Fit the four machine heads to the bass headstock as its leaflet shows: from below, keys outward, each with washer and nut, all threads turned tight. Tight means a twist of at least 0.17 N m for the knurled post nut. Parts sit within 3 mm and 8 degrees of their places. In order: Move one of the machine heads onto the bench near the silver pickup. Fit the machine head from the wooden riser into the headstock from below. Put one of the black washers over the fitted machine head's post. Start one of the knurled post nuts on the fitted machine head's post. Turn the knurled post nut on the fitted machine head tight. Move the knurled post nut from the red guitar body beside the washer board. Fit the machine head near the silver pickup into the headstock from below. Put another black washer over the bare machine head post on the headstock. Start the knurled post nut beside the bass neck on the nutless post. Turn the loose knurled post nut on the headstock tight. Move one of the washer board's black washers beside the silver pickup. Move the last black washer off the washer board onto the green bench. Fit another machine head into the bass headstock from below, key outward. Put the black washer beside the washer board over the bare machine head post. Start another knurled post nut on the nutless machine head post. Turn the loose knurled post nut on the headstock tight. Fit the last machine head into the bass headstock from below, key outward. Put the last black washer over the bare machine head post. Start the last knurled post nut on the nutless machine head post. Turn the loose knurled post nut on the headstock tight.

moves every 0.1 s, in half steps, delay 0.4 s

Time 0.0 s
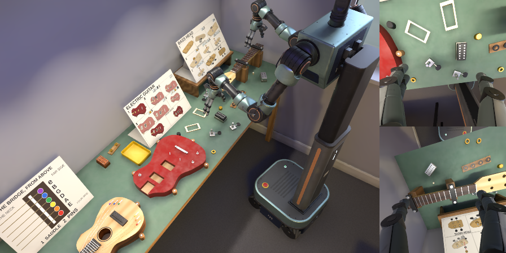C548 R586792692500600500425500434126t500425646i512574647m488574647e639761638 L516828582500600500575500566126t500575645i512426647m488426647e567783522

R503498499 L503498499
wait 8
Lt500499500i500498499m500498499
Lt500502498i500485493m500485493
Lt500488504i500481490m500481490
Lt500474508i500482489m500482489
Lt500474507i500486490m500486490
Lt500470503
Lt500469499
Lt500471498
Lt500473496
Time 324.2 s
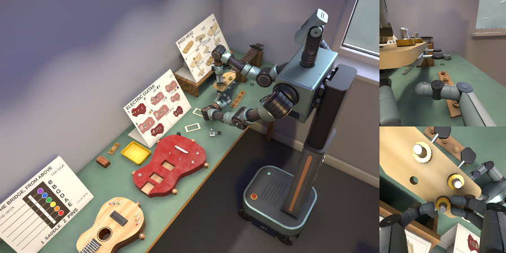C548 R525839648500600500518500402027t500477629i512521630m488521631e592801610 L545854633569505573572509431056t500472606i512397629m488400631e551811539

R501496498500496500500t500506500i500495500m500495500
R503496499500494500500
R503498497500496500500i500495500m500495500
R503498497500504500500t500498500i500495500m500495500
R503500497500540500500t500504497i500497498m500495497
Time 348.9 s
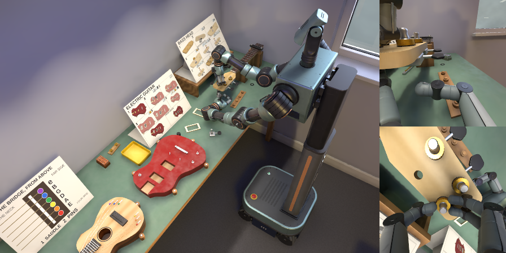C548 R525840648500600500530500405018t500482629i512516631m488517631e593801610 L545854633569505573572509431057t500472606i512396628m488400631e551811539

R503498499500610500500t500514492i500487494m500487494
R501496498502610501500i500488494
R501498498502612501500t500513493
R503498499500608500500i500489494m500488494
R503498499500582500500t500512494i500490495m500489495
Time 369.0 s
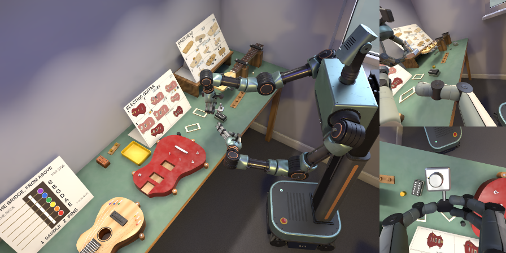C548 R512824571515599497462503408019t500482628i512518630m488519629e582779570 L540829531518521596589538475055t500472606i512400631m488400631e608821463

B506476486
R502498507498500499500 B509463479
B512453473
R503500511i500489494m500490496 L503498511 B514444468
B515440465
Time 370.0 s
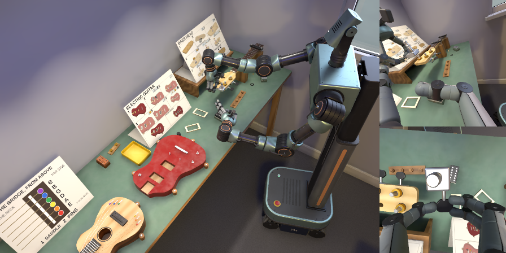C548 R518824621515599495451503413020t500482629i512518630m488518629e587779608 L541829579530521593585538464055t500472606i512400631m488400631e601821498

R504496493 B509465480
B505478486
B502491493
hold
hold
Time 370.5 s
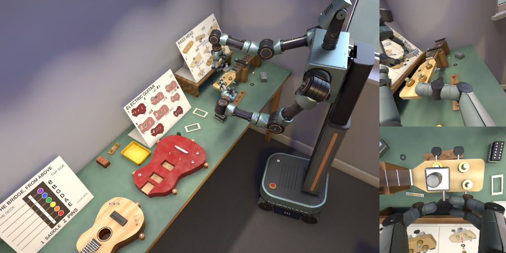C548 R530825667514599493441503419020t500482629i512518630m488518629e597779647 L547829623540521589580538455055t500472606i512400631m488400631e598821537

hold
hold
hold
hold
hold
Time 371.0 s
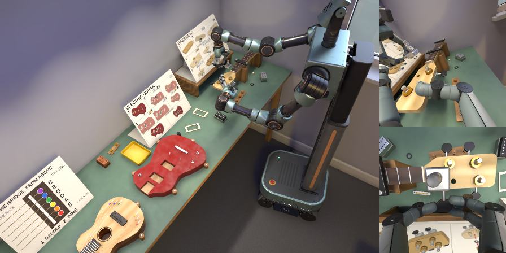C548 R532824672514599493440503420020t500482629i512518630m488518629e600779654 L549829627542521588580538453055t500472606i512400631m488400631e598821544

hold
hold
hold
R508506513499500502500 L490510499500496494500
R512514527500500506500 L477524494498492487500
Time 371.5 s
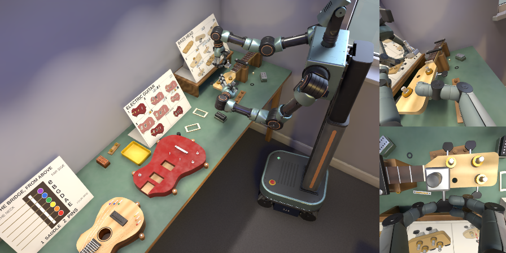C548 R532824673514599493439503420020t500482629i512518630m488518629e600779654 L549829628542521588580538453055t500472606i512400631m488400631e598821544

R518522542501500509500 L459542485495488475500
R519524544502500507500 L447556474493484464500
R518520535501500504500 L443570463487482456500
R513510523501500504500 L454578460483484457500
L494582487488494479500
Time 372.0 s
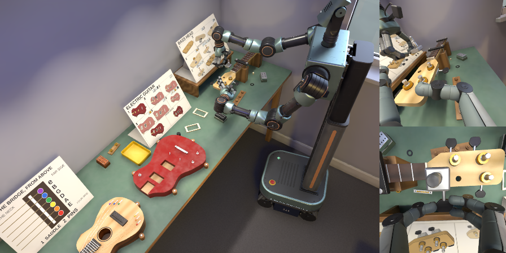C548 R533827676511599493439502420020t500482629i512518630m488518629e601781656 L545832627540519590584532456055t500472606i512400631m488400631e596821543

R506498502 L536580524496506507500
R504498499 L559564551505514529500
L566546557510516539500
L557528552513514538500
L547522543512512533500
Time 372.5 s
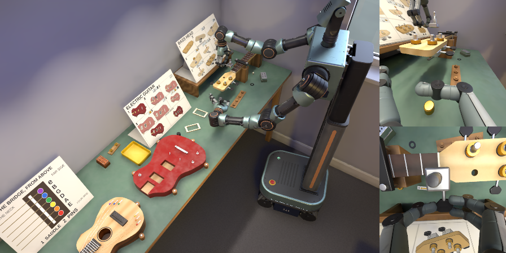C548 R536830683508600494439500420020t500482629i512518630m488518629e605787659 L536852621536517592593503463055t500472606i512400631m488400631e586817540

L533512528509508524500
L522506516504504514500
L512500508502502507500
hold
hold
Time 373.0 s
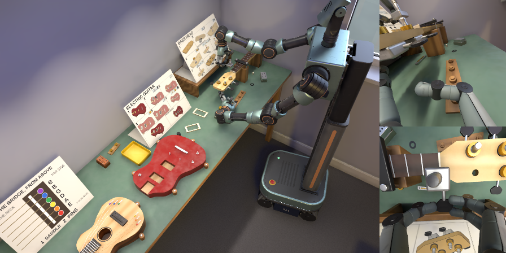C548 R536831684508600494439500420020t500482629i512518630m488518629e605787659 L550863634541520589582534454055t500472606i512400631m488400631e590816549

hold
hold
hold
L503498499
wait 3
R496510507502500501500 L504496499
R487526513504498501500 L504496501
R484546516506498502500
R484562516505498504500
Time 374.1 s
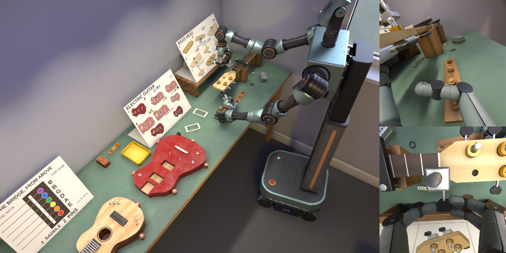C548 R536831683508600494439500420020t500482629i512518630m488518629e605787659 L552864636541521589580538454055t500472606i512400631m488400631e591817550

R492572510
R500570500
R507562492501500503500
R509548486
R507534485501502503500
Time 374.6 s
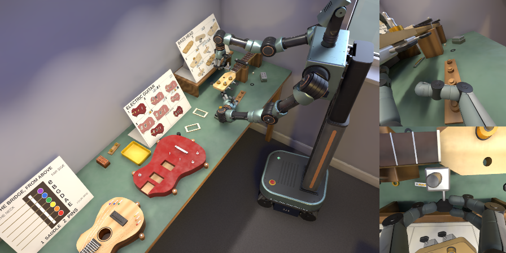C548 R533841687507600497440502420020t500482629i512518630m488518629e604784660 L552864636541521589580538454055t500472606i512400631m488400631e592817551

R507524485
R504514482499504502500
R499506477499508502500
R494500467499516502500
R489498456499520502500
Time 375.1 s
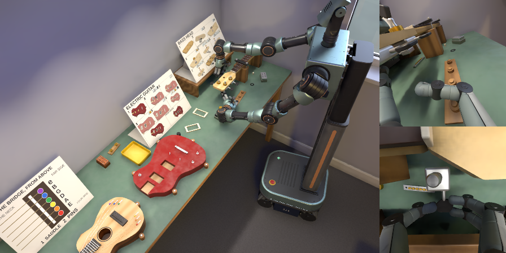C548 R533856686505600498440501420020t500482629i512518630m488518629e604784660 L552864636541521589580538454055t500472606i512400631m488400631e592817551

R487496456501522503500
R485494462501522503500
R488494467499522504500
R490494474499518504500
R496494480499512502500
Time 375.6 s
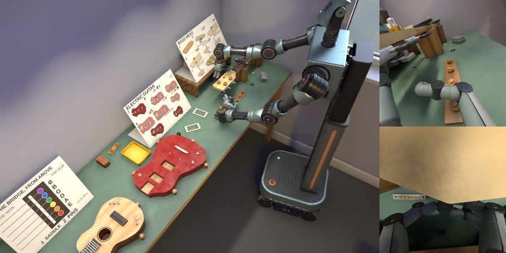C548 R531859678504600497432500427020t500482629i512518630m488518629e604786656 L552864637541521589580538454055t500472606i512400631m488400631e592817551

R497488489500508500500
R504484495499504497500
R505480497499500496500
R507478498500500494500t500512493m500491497
R507476498499500496500
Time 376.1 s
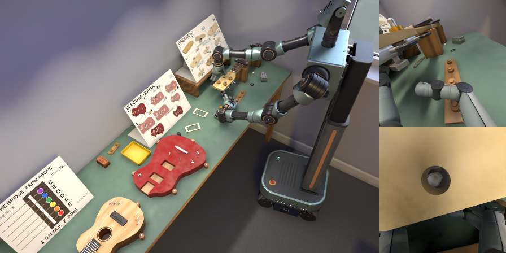C548 R527858671501600497420499439020t500482629i512518630m488518629e603786652 L552864636541521589580538454055t500472606i512400631m488400631e592817551

R507480498499496497500
R505486497500494500500
R503488497500492500500
R502492494500490500500
R502492494500490500500
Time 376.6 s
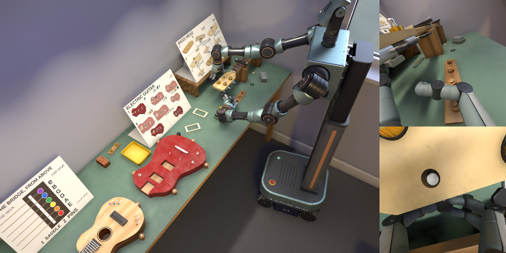C548 R527854670504600496419501441020t500482629i512518630m488518630e601782653 L552864636541521589580538454055t500472606i512400631m488400631e592817551

R502492494500490500500
R501492496499492502500
R501492496501490503500
R504494495500490500500
R502492494500490500500
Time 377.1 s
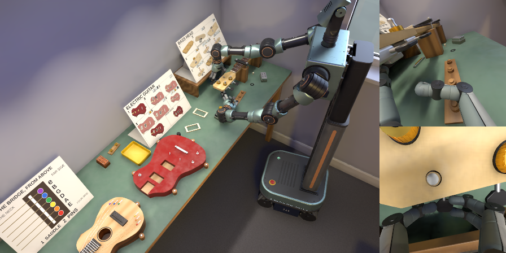C548 R526852669505600496424501435020t500482629i512518630m488519630e600781652 L552864636541521589580538454055t500472606i512400631m488400631e592817551

R502492494500490500500
R504494495500490500500
R504492495500492500500
R504492495500492500500
R502492494500490500500
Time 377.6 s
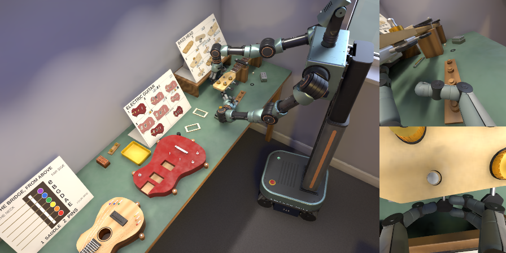C548 R525851669504600497430501429020t500482629i512518630m488518630e600780652 L552864636541521589580538454055t500472606i512400631m488400631e592817551

R501492496500490500500
R503490497500492500500
R503488497500494500500
R505486497
R505482497
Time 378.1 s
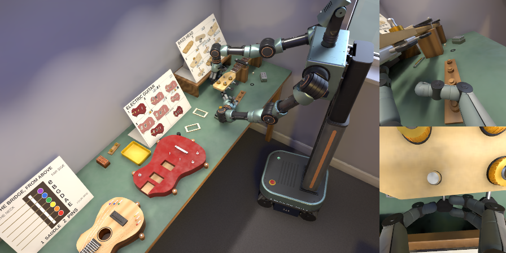C548 R525850668504600498437501423020t500482629i512518630m488518630e599779651 L552864636541521589580538454055t500472606i512400631m488400631e592817551

hold
hold
Rt500514493i500488494m500490496
Rt500513493i500489494
Rm500491496
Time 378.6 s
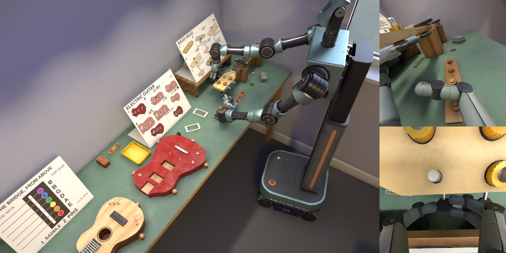C548 R524849668505600498440501420019t500482629i512518630m488518630e599780651 L552864637541521589580538454055t500472606i512400631m488400631e592817551

Rt500512493i500490494m500492496
Rt500511494i500490495
Ri500491495m500492497
Rt500510494m500493497
hold
Ri500491495 L504500506499502502500
L506506519496502501500
L510508535494500500500
Ri500492495 L512508542494500500500
L512504542495500503500
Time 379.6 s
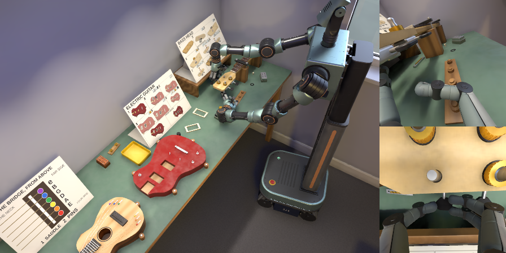C548 R524848667505600498440501420019t500482630i512517630m488518631e599779651 L552864637542521588580538453055t500472606i512400631m488400631e592817551

L510498539
Rt500509495 L510496528
L506492519
L505490510504500499500
L505484504507500498500
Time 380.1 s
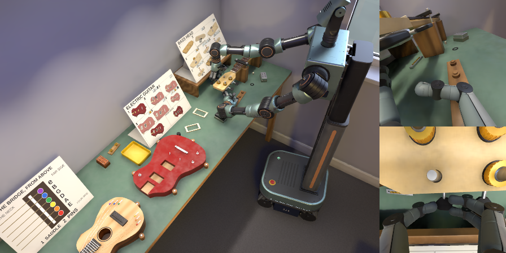C548 R524848667505600498440501420019t500482630i512517630m488518631e599779651 L554866647542525587579536451055t500472606i512400631m488400631e588812557

L504480501506498500500
L505480497506500500500
L504478499i500498499
L503474499503500503500i500496497
L504476499i500493494
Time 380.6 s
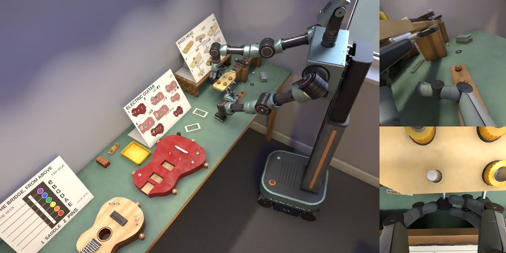C548 R524848667505600498440501420019t500482630i512517630m488518631e599779651 L555865651542523588580537452055t500472606i512401632m488400631e585807561

Lt500500501i500491492
Rt500510495m500492496 Li500494494
Rt500511494i500491496m500491495 L498492499i500494494
Li500494494
Rt500506497i500495498m500495497 Li500493494
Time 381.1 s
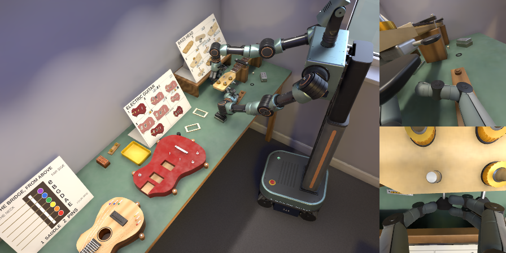C548 R524848667505600498440501420019t500481630i512517630m488518631e599780650 L555862651542521588581535453054t500472606i512403634m488400631e588810560

Rt500500501i500499500m500500501 Li500493494
Rt500499500i500501500m500502500
Rt500497500i500503500m500503500
Rt500496500i500504500m500504500 Li500494494
Rt500492500i500508500m500508499
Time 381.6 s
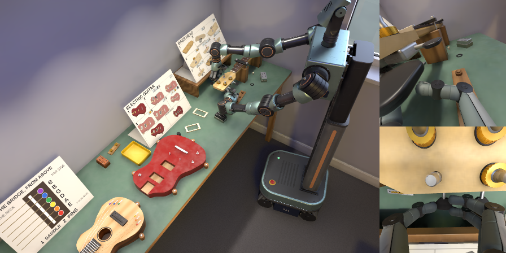C548 R524847667505600498440501420020t500481629i512518630m488518631e599779650 L555862651542521588581536453053t500472607i512404635m488400631e588810560

Rt500490501i500511500m500508499 Li500494494
Rt500493500i500506500 Li500494495
Rt500498500i500505501 Li500491493
Li500489491
Ri500503501 Li500488489
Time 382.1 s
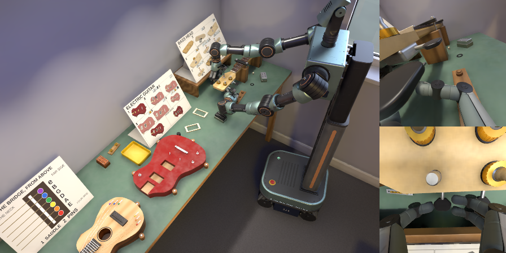C548 R524848667505600498440501420033t500474630i512524630m488524631e599779651 L555861651542521588580537453053t500472607i512404634m488400631e588810560

hold
R505492497i500504502 Li500491492
R505482497 Li500495495
R505470497i500501501 Li500496496
R505464497i500499499 Li500497497
R504464499i500498499
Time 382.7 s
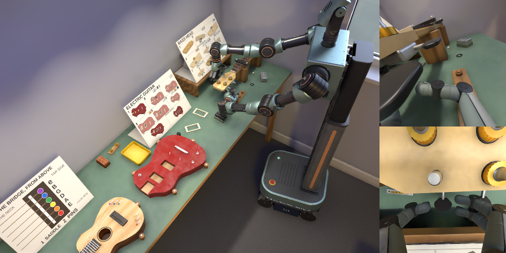C548 R524848668504600498440501420041t500470630i512528630m488529631e599779651 L555862651542521588580537453055t500472607i512401632m488400631e588810560

R504468499 Li500495495
R506478502502500501500 Li500493494
R508488507504502501500 Li500490492
R512500516504506501500 Li500490491
R514510528507512504500 Li500490490
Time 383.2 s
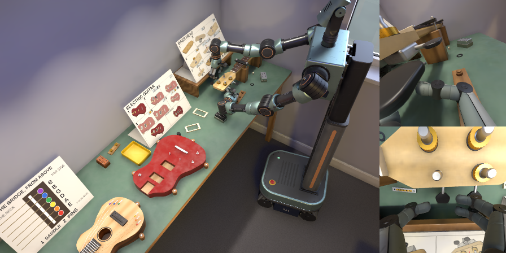C548 R524841668505600498440501420042t500470630i512530631m488529631e600781650 L555861651542521588580537453053t500472607i512403634m488400631e588810560

R512506521503516511500 Li500489490
R505490497498516520500 Li500491492
R500470473490512524500
R500458454485508527500 Li500491492
R507452446483506528500 Li500492492
